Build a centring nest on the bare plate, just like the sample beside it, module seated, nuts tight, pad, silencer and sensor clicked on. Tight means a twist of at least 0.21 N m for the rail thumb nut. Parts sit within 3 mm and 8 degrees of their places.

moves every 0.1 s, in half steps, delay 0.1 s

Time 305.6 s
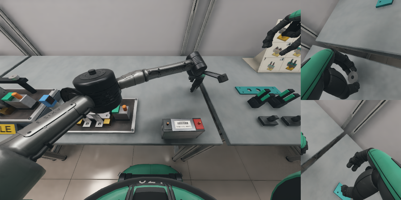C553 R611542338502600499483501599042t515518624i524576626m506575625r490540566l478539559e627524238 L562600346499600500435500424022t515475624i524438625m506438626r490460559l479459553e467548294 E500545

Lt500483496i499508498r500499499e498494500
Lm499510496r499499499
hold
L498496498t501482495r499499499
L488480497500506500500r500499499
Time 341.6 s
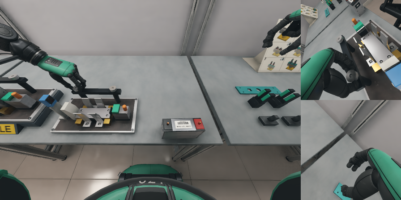C553 R611541338503600499483501599042t515518624i524576626m506575625r490540566l478539559e627524237 L418581326500600500401500512021t514471624i524435625m506434625r490457556l478458551e377524252 E500545

L500498500500606500500
L502498498500606502500
L502498498500606502500e551482556
L502498498500606502500
L500498498502606502500t502484496i499504499e534484530
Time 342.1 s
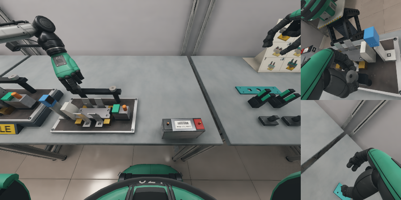C553 R611541338503600499483501599042t515518624i524576626m506575625r490540566l478539559e627524237 L419581326501600500457501590021t514472624i524436625m506435625r490457556l478458551e390521272 E500545

L500498498500600502500
L500498498500562502500
L500498498500522502500
Lt500485495m500507497
hold
